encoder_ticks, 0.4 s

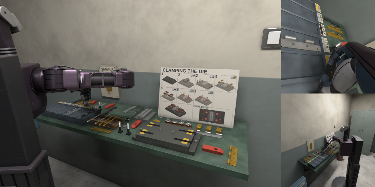R joints 73 66 -86 138 47 -65 56, 407 -149 86, 0 0 -100, 92 38 -1, 11, tips 14 22 91, 15 54 93, 5 38 53, -8 35 47, -18 35 43. Torso joints 664. Base. Camera -653 -511 469, 96 1 -29, -1 -100 -5
2874,2801,1075,3617,2581,1308,2690,11,14,22,91,15,54,93,5,38,53,-8,35,47,-18,35,43,664,0,0,2048

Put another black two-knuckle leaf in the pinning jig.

3076,2554,845,3616,2519,1103,3176,0,15,34,86,17,41,86,5,38,53,-8,35,47,-18,34,44,664,0,0,2048
